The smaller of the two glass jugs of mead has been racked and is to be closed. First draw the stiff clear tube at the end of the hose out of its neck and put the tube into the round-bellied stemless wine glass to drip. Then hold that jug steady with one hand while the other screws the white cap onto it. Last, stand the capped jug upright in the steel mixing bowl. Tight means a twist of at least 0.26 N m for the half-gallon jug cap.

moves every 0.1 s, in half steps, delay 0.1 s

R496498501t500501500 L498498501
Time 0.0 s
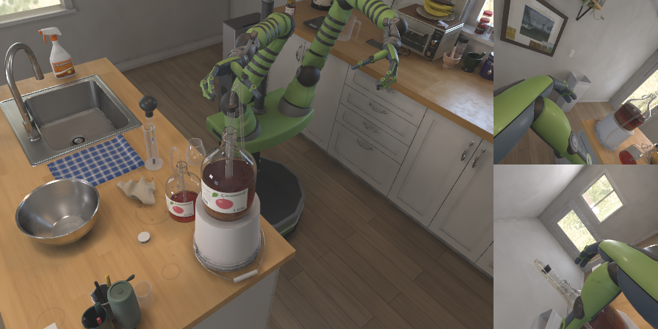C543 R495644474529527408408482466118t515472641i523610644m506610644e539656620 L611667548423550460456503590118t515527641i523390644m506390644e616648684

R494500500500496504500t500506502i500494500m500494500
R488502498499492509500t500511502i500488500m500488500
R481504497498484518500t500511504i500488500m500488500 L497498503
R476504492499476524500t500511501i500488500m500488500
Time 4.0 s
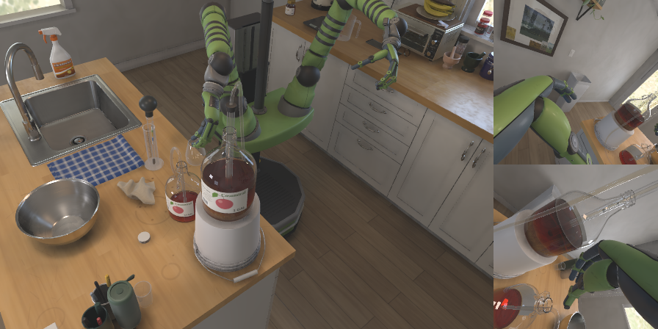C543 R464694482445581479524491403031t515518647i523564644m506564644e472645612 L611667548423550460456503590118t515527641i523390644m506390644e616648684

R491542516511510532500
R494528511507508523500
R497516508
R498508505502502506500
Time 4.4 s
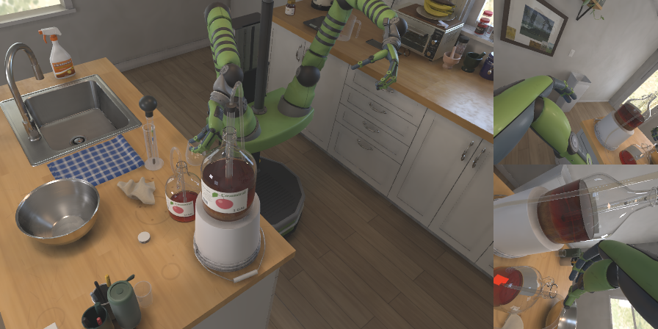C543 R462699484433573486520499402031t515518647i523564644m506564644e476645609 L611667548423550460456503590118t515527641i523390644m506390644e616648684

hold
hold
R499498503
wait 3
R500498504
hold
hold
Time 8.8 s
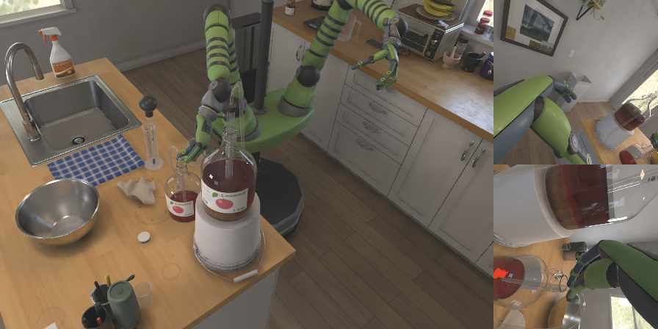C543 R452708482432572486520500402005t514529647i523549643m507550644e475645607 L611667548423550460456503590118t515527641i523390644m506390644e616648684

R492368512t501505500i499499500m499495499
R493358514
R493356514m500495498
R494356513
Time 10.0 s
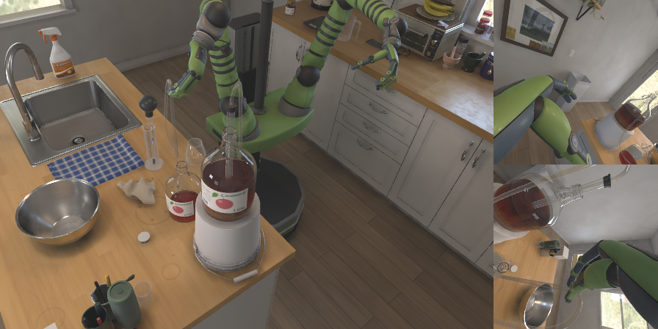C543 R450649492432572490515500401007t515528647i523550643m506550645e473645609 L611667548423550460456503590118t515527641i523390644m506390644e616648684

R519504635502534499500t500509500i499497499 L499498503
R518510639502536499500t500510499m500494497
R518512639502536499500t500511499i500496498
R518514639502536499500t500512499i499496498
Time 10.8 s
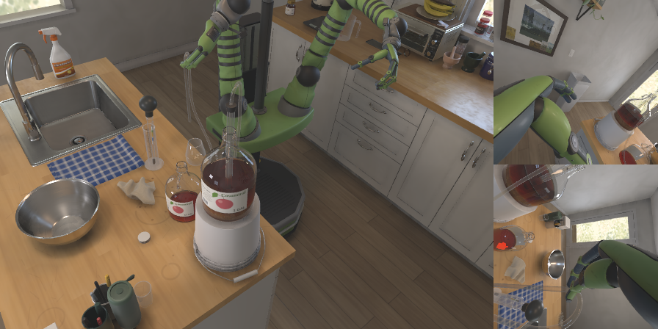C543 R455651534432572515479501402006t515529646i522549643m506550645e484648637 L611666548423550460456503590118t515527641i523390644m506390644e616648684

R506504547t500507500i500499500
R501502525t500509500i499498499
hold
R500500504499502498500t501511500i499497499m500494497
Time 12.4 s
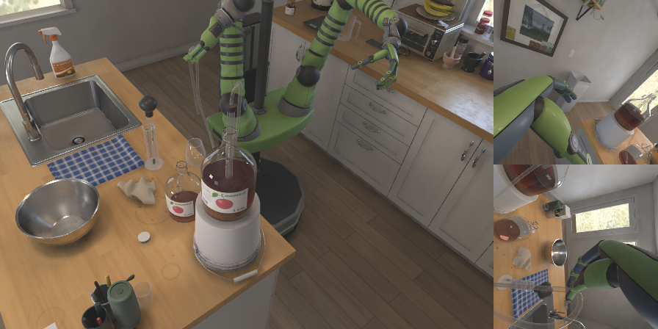C543 R457652542434572520472502404006t515528647i523549643m506550645e487650640 L611667548423550460456503590118t515527641i523390644m506390644e616648684

Rt500509499i499498499m500494497
Rt500510499m500494497
Rt500511499i499497498
Rt500512500i499496498m499493497
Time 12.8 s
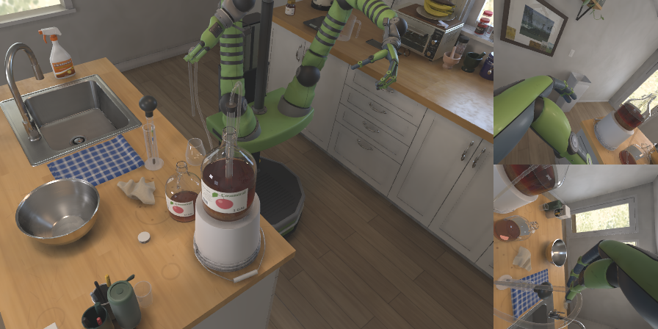C543 R457652542434572520472502404006t515528646i522549643m507550645e487650640 L611667548423550460456503590118t515527641i523390644m506390644e616648684

Rt500513500i499495498
hold
Rt501512499
Rt501506500i500499500m500495498
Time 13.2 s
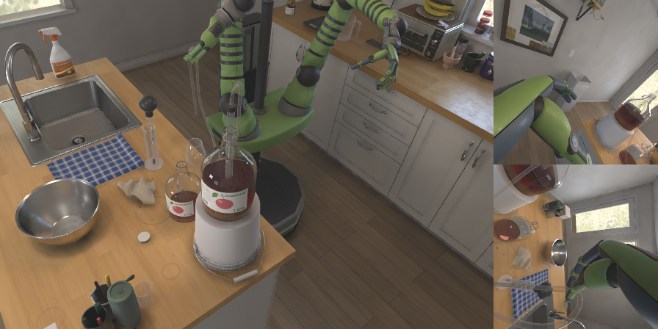C543 R457652542434572520472502404005t515529647i522549643m506550645e487650640 L611667548423550460456503590118t515527641i523390644m506390644e616648684

hold
hold
hold
Rt500508500i500498499
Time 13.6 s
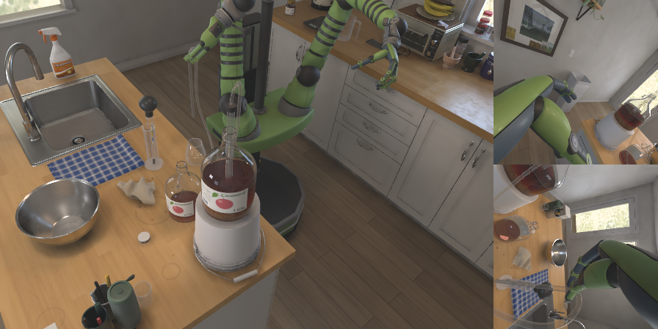C543 R457652542434572520472502404006t515528647i522549643m506550645e487650640 L611667548423550460456503590118t515527641i523390644m506390644e616648684

Rt500509500i500497499m500494498
Rt500510499m500494497
Rt500511499i499497498m500493497
Rt500509499i499498499m500494497
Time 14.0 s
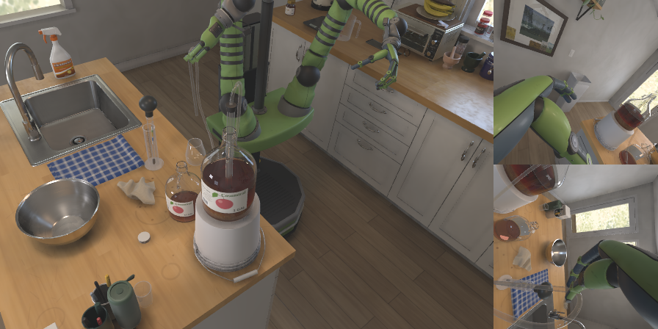C543 R457652542434572520472502404006t515528646i523548643m506550645e487650640 L611667548423550460456503590118t515527641i523390644m506390644e616648684

Rt500508500
Rt500509500
Rt500510500i499497499
Rt500511499i499496498m499493497
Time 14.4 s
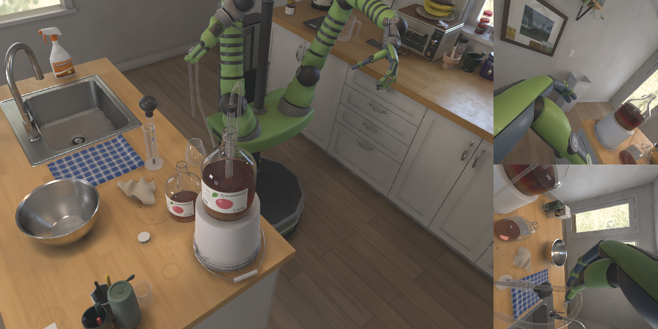C543 R457652542434572520472502404006t515528646i523549643m507550645e487650640 L611667548423550460456503590118t515527641i523390644m506390644e616648684

Rm499494497
Rt500509500i500497499
Rt500509500
Rt500507500i500499500m500494498
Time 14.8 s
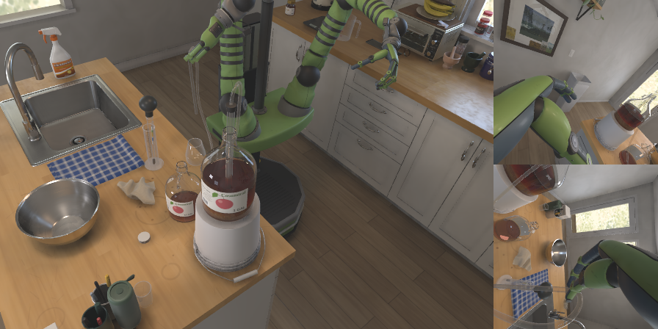C543 R457652542434572520472502404006t515529646i522549643m506550645e487650640 L611667548423550460456503590118t515527641i523390644m506390644e616648684

Rt500507500
hold
Rt500509500i499498499
Rt500510500i499497499
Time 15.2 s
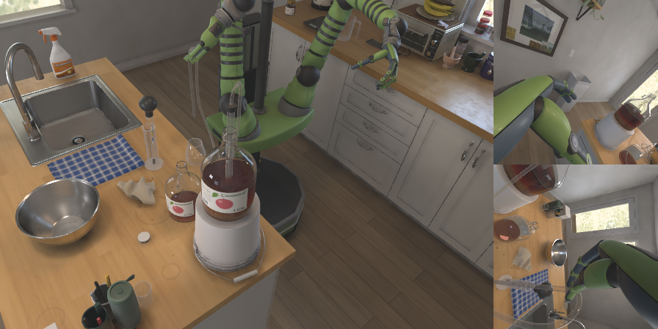C543 R457652542434572520472502404006t515528646i523549643m506550645e487650640 L611667548423550460456503590118t515527641i523390644m506390644e616648684

Rt500511499i499497498m499494497
Rt500512500i499496498m499493497
Rt500513500i499495498
Rt501514500
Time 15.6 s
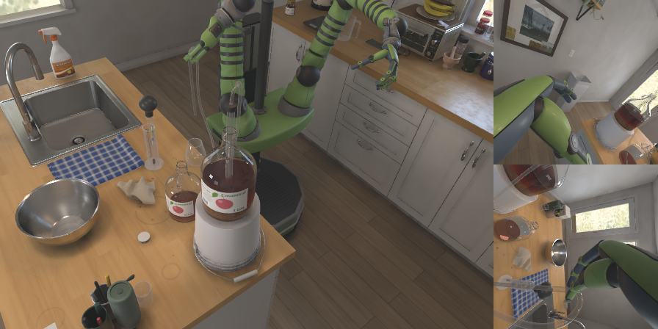C543 R457652542434572520472502404006t515528647i522549643m506550645e487650640 L611667548423550460456503590118t515527641i523390644m506390644e616648684

Rt501513499
Rt501507499i500499499m500495497
Rm500495498
hold
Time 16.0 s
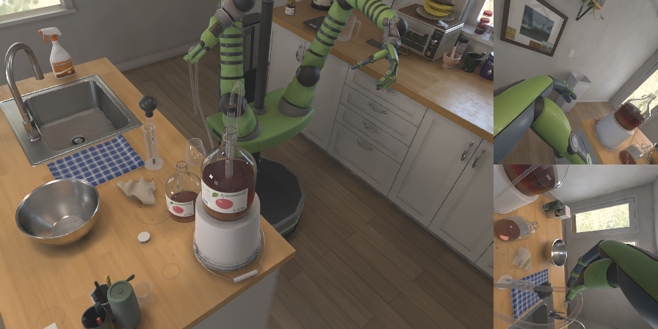C543 R457652542434572520472502404006t515528646i522548643m506550645e487650640 L611667548423550460456503590118t515527641i523390644m506390644e616648684

Rt500508500i500497499
Rt500509500m500494497
Rt500510500i499496499m500493497
Rt500511500
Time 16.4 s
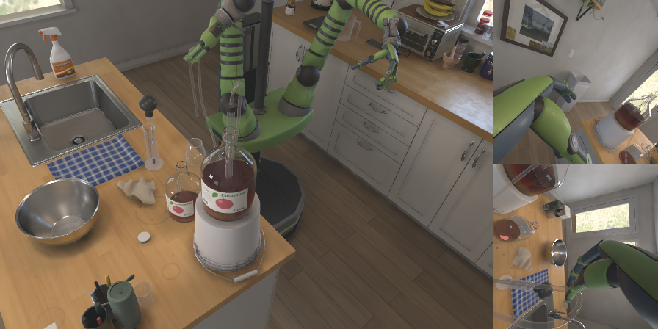C543 R457652542434572520472502404006t515528646i523549643m506550645e487650640 L611667548423550460456503590118t515527641i523390644m506390644e616648684

hold
Rt500507500i500499500m500495498
hold
hold
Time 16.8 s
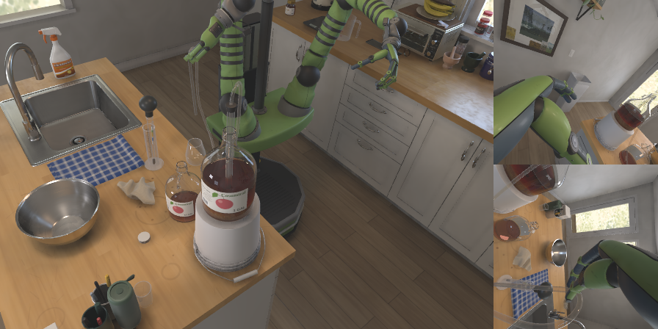C543 R457652542434572520472502404006t515528647i523549643m506550645e487650640 L611667548423550460456503590118t515527641i523390644m506390644e616648684

Ri500499499
hold
hold
Rt500508499i499498499m499494497
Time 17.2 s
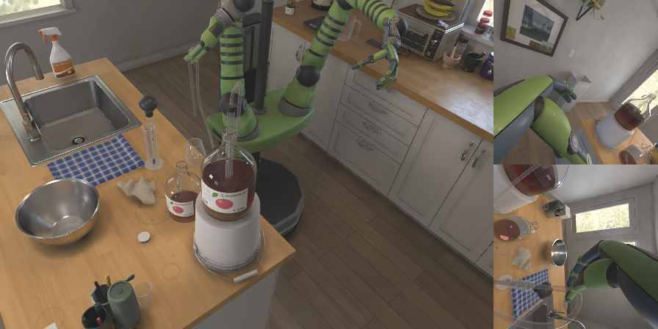C543 R457652542434572520472502404006t515528647i523549643m507550645e487650640 L611667548423550460456503590118t515527641i523390644m506390644e616648684

Rt500509500i499497499
Rt500511500i499496499m500493497
Rt500512500
Rt500510499
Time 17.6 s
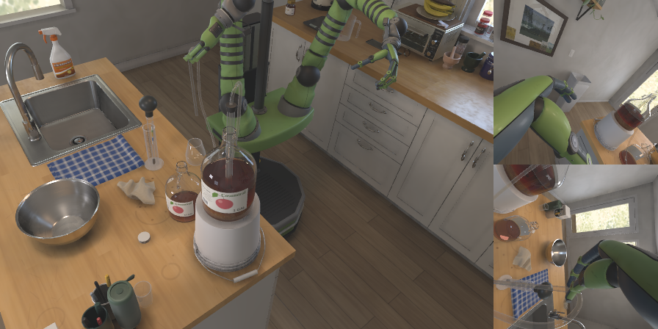C543 R457652542434572520472502404006t515528647i522549643m506550645e487650640 L611667548423550460456503590118t515527641i523390644m506390644e616648684

Rt500506500i500499500m499495498
Ri500499499
Rt500507500
Rt500509500i500498499m500494497
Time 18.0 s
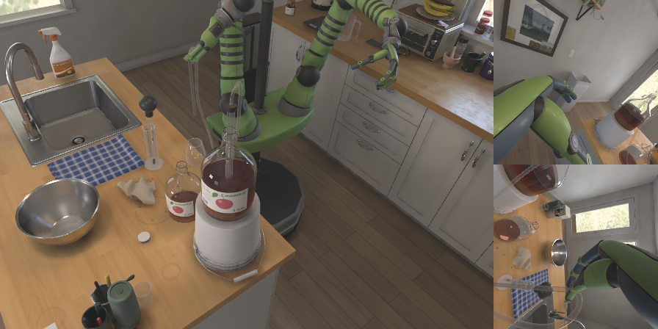C543 R457652542434572520472502404006t515528647i523549643m506550645e487650640 L611667548423550460456503590118t515527641i523390644m506390644e616648684

Rt500510500
Rt500511500i499497499
Rt500512499i499496498m500493497
Rt500513499
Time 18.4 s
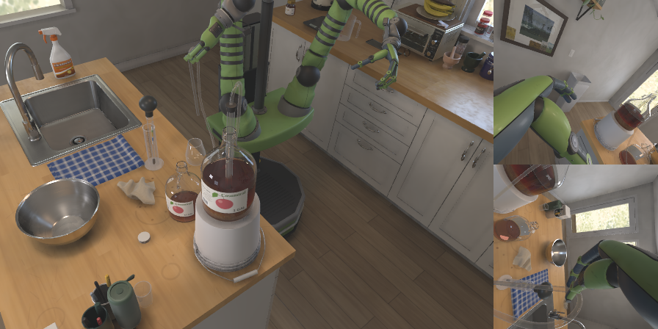C543 R457652542434572520472502404006t515528647i523549643m506550645e487650640 L611667548423550460456503590118t515527641i523390644m506390644e616648684

Rt500510499
Rt500511500
Rt501513500
Rt501514499i499495498
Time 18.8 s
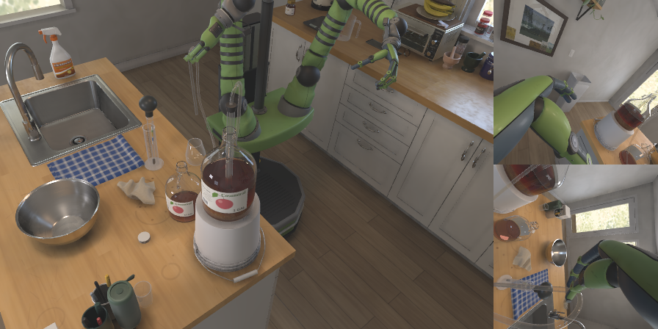C543 R457652542434572520472502404005t515528647i523548643m507550645e487650640 L611667548423550460456503590118t515527641i523390644m506390644e616648684

Rt500513499i499496498
Rt500507500i499499500m499494498
hold
Rt500509500i499498499
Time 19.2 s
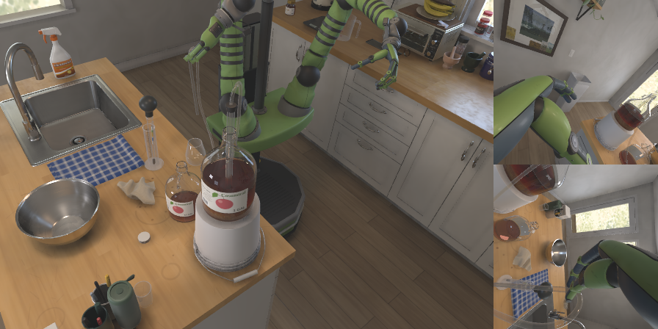C543 R457652542434572520472502404006t515528646i522549643m506550645e487650640 L611667548423550460456503590118t515527641i523390644m506390644e616648684

Ri500497499m500494497
Rt500511500
Rt501512499i499496498
Rt501513499i499496498m500493497
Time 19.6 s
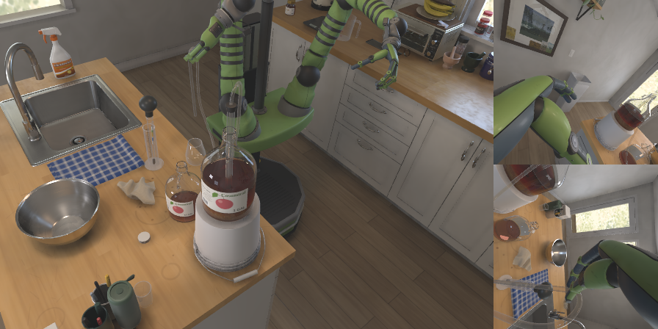C543 R457652542434572520472502404006t515528647i523548643m506549645e487650640 L611667548423550460456503590118t515527641i523390644m506390644e616648684

Rt500512499i499497498
Rt500511500i500497499m500494497
hold
Rt500513500i499496499m499493497
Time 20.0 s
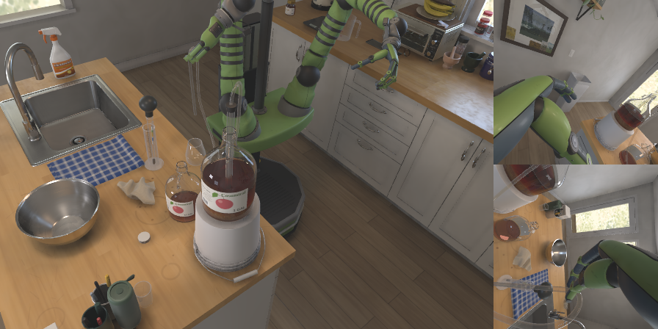C543 R457652542434572520472502404006t515528646i523548643m507550645e487650640 L611667548423550460456503590118t515527641i523390644m506390644e616648684

Rt500510500i499497499m499494497
Rt500507500i500499500m499495498
hold
hold
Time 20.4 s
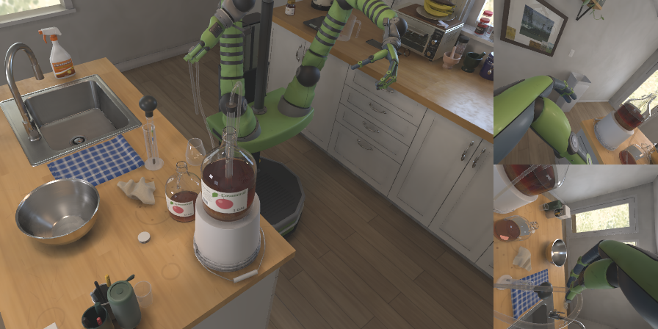C543 R457652542434572520472502404006t515528647i523548643m506550645e487650640 L611667548423550460456503590118t515527641i523390644m506390644e616648684

hold
Rt500509499i499498499m500494497
Rt500510499
hold
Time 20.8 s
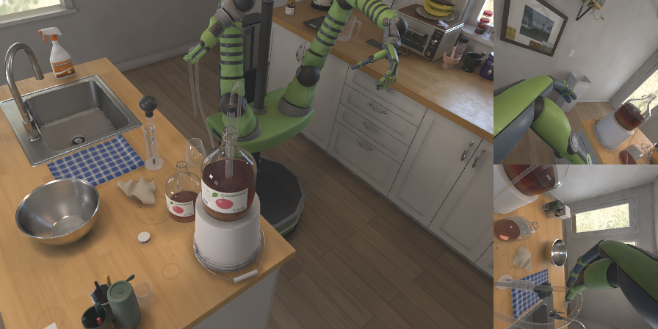C543 R457652542434572520472502404006t515528646i523548643m506550645e487650640 L611667548423550460456503590118t515527641i523390644m506390644e616648684

Rt500508500
Rt500509500
Rt501511500i499497498m500493497
Rt501512500i499496498
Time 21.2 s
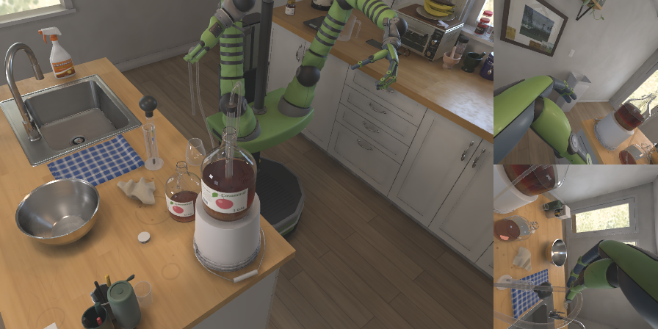C543 R457652542434572520472502404006t515528646i522548643m506550645e487650640 L611667548423550460456503590118t515527641i523390644m506390644e616648684

Rt501513500
Ri499495498
Rt501515499i499494497m500492496
Rt500510499i500497498m500493497
